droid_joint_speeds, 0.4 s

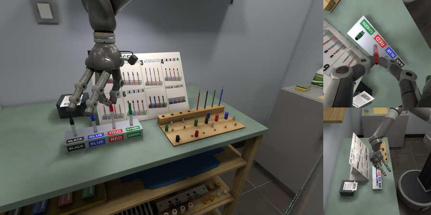R joints 35 61 56 89 -71 72 -106, 666 20 158, -3 5 -100, -49 87 6, 2, tips 0 -15 177, 30 125 157, 0 10 178, -30 125 157. Torso joints 868. Camera 169 194 389, 69 -56 -46, -62 -79 3

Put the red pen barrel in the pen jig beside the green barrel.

[-0.02, 0.07, -0.06, -0.01, -0.03, -0.09, 0.04, 1.00, 0.000, 0.000, 0.000, 0.000, 0.000, 0.000, 0.000, 0.000, 0.000, 0.000, 0.000, 0.000, 0.000]
